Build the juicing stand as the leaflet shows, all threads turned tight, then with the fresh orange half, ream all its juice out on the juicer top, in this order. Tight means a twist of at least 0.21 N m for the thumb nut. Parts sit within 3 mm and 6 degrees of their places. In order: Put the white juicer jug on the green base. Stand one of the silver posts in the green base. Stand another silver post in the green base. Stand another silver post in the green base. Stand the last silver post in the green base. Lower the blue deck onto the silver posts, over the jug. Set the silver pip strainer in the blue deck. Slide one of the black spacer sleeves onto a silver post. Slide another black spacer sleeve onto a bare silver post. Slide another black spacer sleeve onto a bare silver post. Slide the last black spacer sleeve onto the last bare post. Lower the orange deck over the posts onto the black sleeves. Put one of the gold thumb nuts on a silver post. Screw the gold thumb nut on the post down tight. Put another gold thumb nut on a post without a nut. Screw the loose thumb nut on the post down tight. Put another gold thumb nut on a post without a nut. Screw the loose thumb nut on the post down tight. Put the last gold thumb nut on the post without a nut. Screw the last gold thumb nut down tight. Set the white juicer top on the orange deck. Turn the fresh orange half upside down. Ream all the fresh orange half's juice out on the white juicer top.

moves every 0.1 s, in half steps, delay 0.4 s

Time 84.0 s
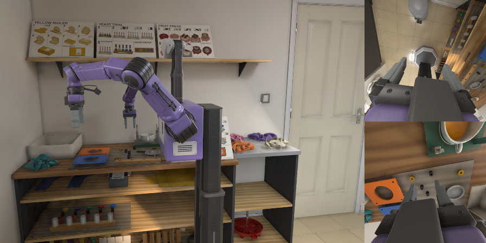C510 R401603743500600501598500518049e436507679 L386558541500600500482500598094e458503498

R448536381
R450536382
R450536382498500499508
R450534382
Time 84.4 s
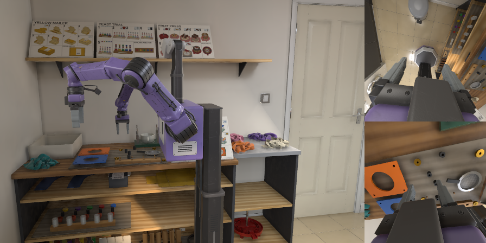C510 R392609722500600500598500517057e432504667 L386558541500600500482500598094e458503498

R450534382499502502505e472518432
R451534384
R454532392
R463526411
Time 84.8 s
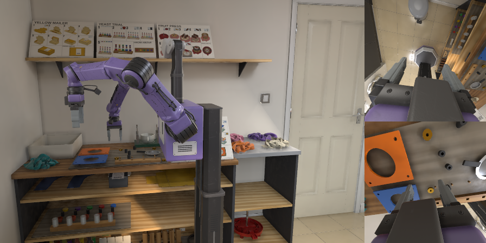C510 R383616701500600500598500518065e427505656 L386558541500600500482500598094e458503498

R473520435
R484512465
R493504486
hold
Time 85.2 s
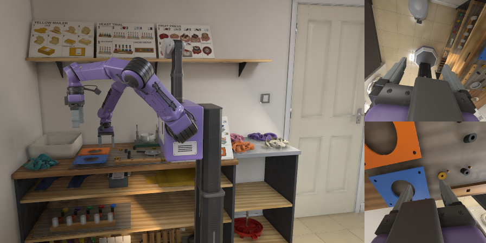C510 R375621683500600500599500517070e423508644 L386558541500600500482500598094e458503498

hold
hold
R500500500
hold
